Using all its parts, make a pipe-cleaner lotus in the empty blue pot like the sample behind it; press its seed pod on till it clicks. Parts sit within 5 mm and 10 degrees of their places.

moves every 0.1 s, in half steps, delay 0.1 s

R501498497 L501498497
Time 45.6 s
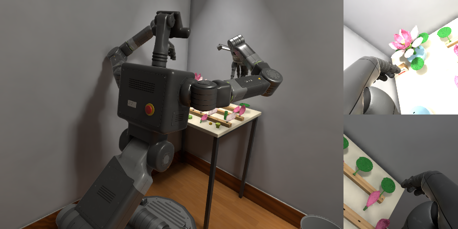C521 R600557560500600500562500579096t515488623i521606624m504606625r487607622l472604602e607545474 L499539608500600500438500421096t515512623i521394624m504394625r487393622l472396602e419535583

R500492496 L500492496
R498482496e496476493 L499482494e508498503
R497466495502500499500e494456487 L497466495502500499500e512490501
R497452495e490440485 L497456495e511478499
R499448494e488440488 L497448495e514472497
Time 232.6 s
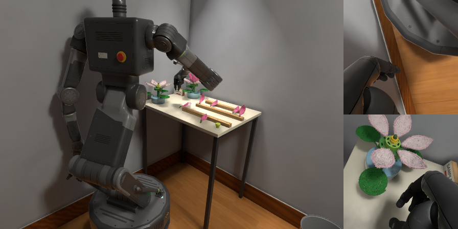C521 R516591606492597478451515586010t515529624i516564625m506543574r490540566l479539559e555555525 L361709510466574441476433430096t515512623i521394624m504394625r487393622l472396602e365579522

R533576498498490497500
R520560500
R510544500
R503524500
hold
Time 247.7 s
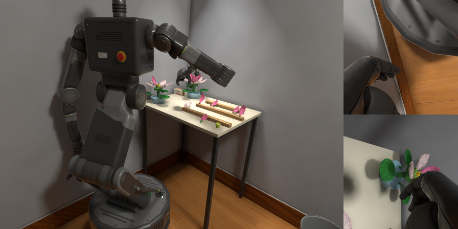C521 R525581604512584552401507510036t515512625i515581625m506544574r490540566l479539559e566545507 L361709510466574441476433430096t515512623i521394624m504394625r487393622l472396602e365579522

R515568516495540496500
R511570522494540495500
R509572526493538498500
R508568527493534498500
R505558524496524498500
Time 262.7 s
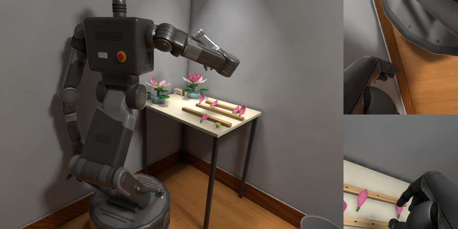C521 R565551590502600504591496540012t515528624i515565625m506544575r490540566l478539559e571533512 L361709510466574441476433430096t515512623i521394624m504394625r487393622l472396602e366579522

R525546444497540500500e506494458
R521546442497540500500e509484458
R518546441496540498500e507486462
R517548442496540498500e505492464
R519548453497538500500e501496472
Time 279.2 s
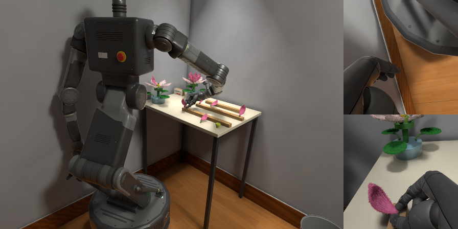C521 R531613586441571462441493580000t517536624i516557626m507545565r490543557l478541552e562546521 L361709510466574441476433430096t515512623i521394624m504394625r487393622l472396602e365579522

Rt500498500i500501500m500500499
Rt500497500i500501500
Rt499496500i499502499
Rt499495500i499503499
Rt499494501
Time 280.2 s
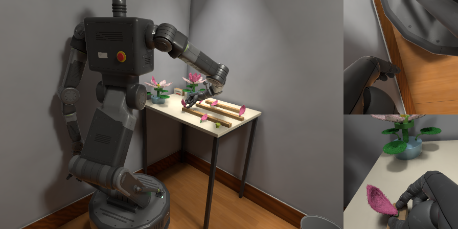C521 R531613586441571462440493580009t516529625i516562626m507545563r490543556l478541551e562546521 L361709510466574441476433430096t515512623i521394624m504394625r487393622l472396602e365579522

R514480512t500502500i500501500m500500502r500498502l501499502
R512484509t500503500m500497504r500497504l501498505
Rm500499507r500498507l500499504
Rm500500504l500499503
Rt499501500m500500503r500500503l500500502
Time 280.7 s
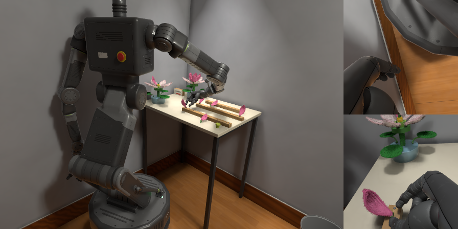C521 R534610588441571462440493580007t516531625i516563626m507543568r490541561l478540555e563545522 L361709510466574441476433430096t515512623i521394624m504394625r487393622l472396602e365579522

Rm500500502r500500502
Rr500500502l501500502
Rm500500502
Rm500500502r500500502l500500502
Rm500500502l500500502
Rm499500502
Rm499500502
hold
Rm500501501
R498500501t500498500i499501500
R495494496504500495500t500493500i499507500
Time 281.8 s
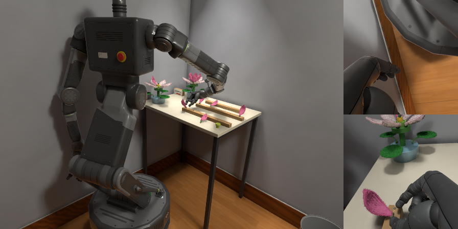C521 R534610588441571462440493580007t515531625i516563626m506543574r490541566l479539559e563545522 L361709510466574441476433430096t515512623i521394624m504394625r487393622l472396602e365579522

R488486491509498488500t500487500i499512500
R483476488514498479500t500488500i499512500
R480472487518498474500i500508499
R480468487522498469500
R479468488523498468500
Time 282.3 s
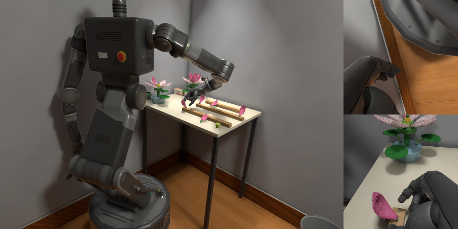C521 R531607585451581468439494579026t515519625i515575626m506544574r490541566l479539559e567540514 L361709510466574441476433430096t515512623i521394624m504394625r487393622l472396602e365579522

R480468490524498469500
R481470492524496469500
R484472492523496468500
R485472494523498468500
R485472494524498469500
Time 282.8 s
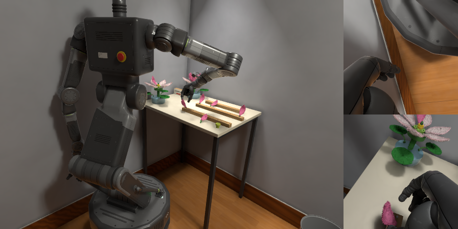C521 R528600583478596486435496576028t515517625i515576625m506544574r490541566l479539559e573530503 L361709510466574441476433430096t515512623i521394624m504394625r487393622l472396602e365579522

R482472493526496468500
R481472492524496469500
R481472492524498469500
R480476487524498469500
R480480483524496469500
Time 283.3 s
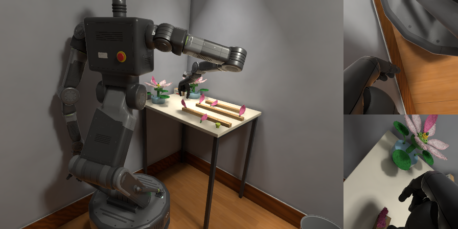C521 R525593581505600507433498574028t515517625i515576625m506544574r490541566l479539559e574524496 L361709510466574441476433430096t515512623i521394624m504394625r487393622l472396602e365579522

R480490480524496472500
R482502479521498474500
R488512484514500482500
R497516492509500488500
R500512500
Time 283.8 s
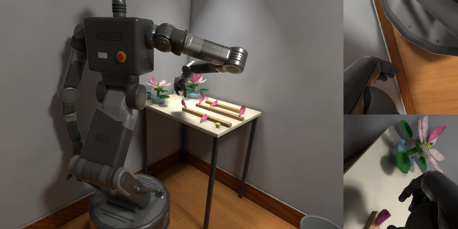C521 R521591577526593525431500573028t515517625i515576625m506544574r490541566l479539559e573525491 L361709510466574441476433430096t515512623i521394624m504394625r487393622l472396602e365579522

hold
hold
hold
hold
Re497510490
Re492520483
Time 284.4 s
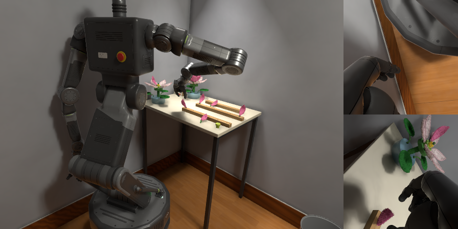C521 R521593577529592527431500572028t515517625i515576625m506544574r490541566l479539559e573526490 L361709510466574441476433430096t515512623i521394624m504394625r487393622l472396602e365579522

Re488528481
Re486532478
R500500503e483536478
Re479540476
Re476542475
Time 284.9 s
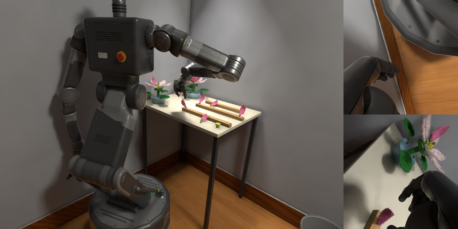C521 R521593577528592527431500572028t515517625i515576625m506544574r490541566l479539559e570533486 L361709510466574441476433430096t515512623i521394624m504394625r487393622l472396602e365579522

Re474544475
Re468548474
Re461556474
Re455560474
Re448564477
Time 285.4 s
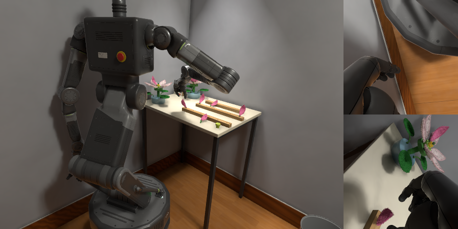C521 R521593577528592527431500572028t515517625i515576625m506544574r490541566l479539559e562545480 L361709510466574441476433430096t515512623i521394624m504394625r487393622l472396602e366579522

Re440566480
Re432568483
Re425570487
Re417570493
R500500503500500500500e433552498
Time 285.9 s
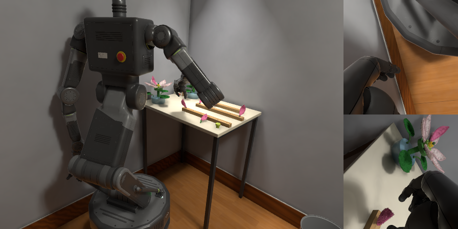C521 R521593577528592527431500572028t515517625i515576625m506544574r490541566l479539559e547562476 L361709510466574441476433430096t515512623i521394624m504394625r487393622l472396602e365579522

Re464526499
hold
hold
R502510506499498498500
R503524510498498494500
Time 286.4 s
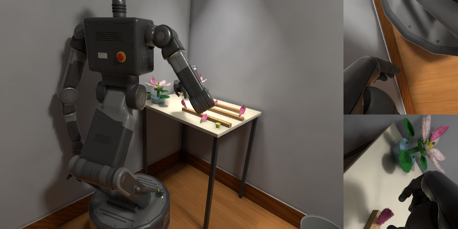C521 R521593577528592527431500572028t515517625i515576625m506544574r490541566l479539559e538569476 L361709510466574441476433430096t515512623i521394624m504394625r487393622l472396602e365579522

R506536515498498494500
R509540516499500496500
R510536513
R507528510499500498500
R505516506
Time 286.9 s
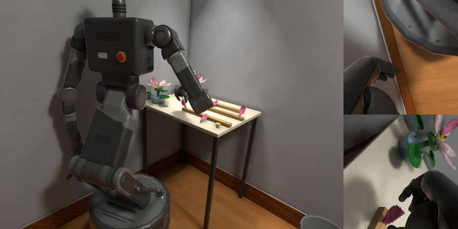C521 R523602579531591526430503572028t515517625i515576625m506544574r490541566l479539559e537570477 L361709510466574441476433430096t515512623i521394624m504394625r487393622l472396602e365579522

R504506505
hold
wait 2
Rt500507500i500496500
hold
Ri500496500
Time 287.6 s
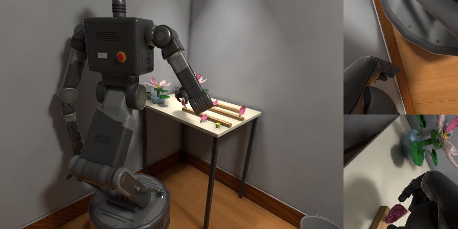C521 R524603580532591526430504572024t515520625i515575625m506544574r490541566l479539559e537570478 L361709510466574441476433430096t515512623i521394624m504394625r487393622l472396602e365579522

Rt500505499i500496500
Rt500505499i500496500
Rt500504500i500496500
Rt500503500i499496500
Rt500501500i500497500
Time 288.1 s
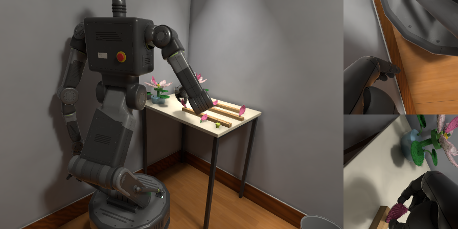C521 R524603580532591526430504571015t515527624i515570625m506544574r490541566l479539559e537570478 L361709510466574441476433430096t515512623i521394624m504394625r487393622l472396602e365579522

Rt501507498i501492498m500500498r500500498l500500498
Rt501512496i502487496m500500497r500500497
R501496502t501513496m500500497l501500497
R500492503t501514496i501487497m500500497r500500497
R500484503m500500497r500500497l501501498
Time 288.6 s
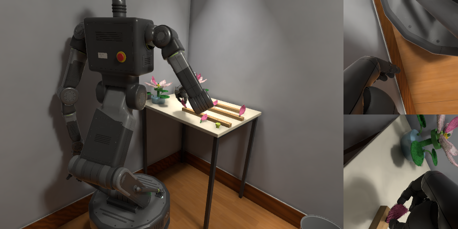C521 R524603580532591526430504572013t515528624i515568625m506544571r490541563l479539557e537570478 L361709510466574441476433430096t515512623i521394624m504394625r487393622l472396602e365579522

R500474503m500500497l501501498e501500502
R499464508500496500500i502487497m500500497r500500497l500500498
R494454522500490500500m500500497l500500498
R489442538498482501500m500500497r499500497l500500498
R481428552498474501500
